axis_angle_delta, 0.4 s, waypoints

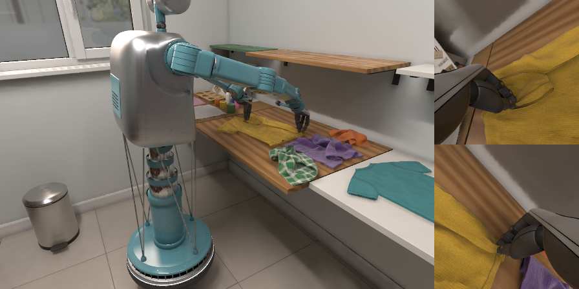R 695 -183 811, 1 1 -100, 100 9 1, 0, tips 14 39 125, 22 49 125, 4 50 125. L 564 112 812, 0 0 -100, -86 -50 0, 0, tips 14 -41 125, 22 -47 125, 4 -49 126. Base. Camera -313 -1118 1328, 44 80 -41, 87 -49 -2

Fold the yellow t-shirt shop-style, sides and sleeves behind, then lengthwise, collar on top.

right position: 0.0 0.0 0.0; rotation: -0.04 -0.62 0.79 0.2; gripper: 1.1; thumb: 0.1 -0.8 -0.1; index: -0.1 1.5 0.1; middle: 0.0 1.5 0.0
left position: 0.0 0.0 0.0; gripper: 0.9; thumb: 0.2 1.0 -0.1; index: 0.0 -1.5 0.2; middle: 0.0 -1.3 -0.1
base: 0.0 0.0 0.0
